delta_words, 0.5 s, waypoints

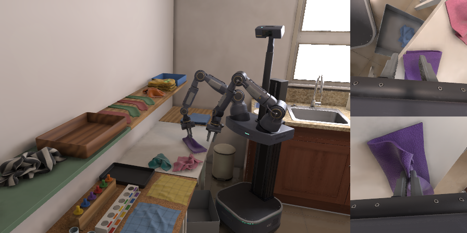R 142 867 1983, 25 95 -19, 96 -22 18, 7. L 289 828 1822, -21 96 -17, -91 -26 -32, 40. Base. Camera 1670, 0 33 94, 100 -1 0

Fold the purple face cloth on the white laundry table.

R left 6 up 17 near 2 tipaway 2 tipright 7 close 4 L right 0 tipaway 0 B500500500
